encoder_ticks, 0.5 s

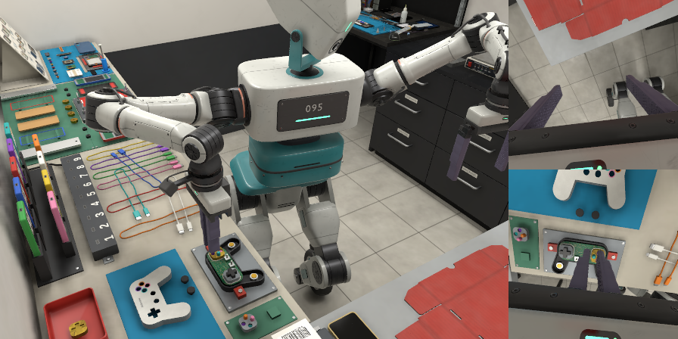R joints 133 67 -121 111 -72 93 117, 400 -340 85, 1 0 -100, -97 -22 -1, 15. L joints -30 132 44 97 126 -91 33, 429 313 176, 0 0 -100, 0 -100 0, 128. Torso joints 210. Base. Camera 1082 -444 766, -78 23 -57, 28 96 0
3562,2810,673,3313,1226,3103,3384,15,1711,3547,2548,3149,3480,1008,2425,128,210,0,0,2048

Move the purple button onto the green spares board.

3529,2847,658,3357,1184,3074,3393,15,1711,3546,2548,3150,3479,1008,2426,128,210,0,0,2048
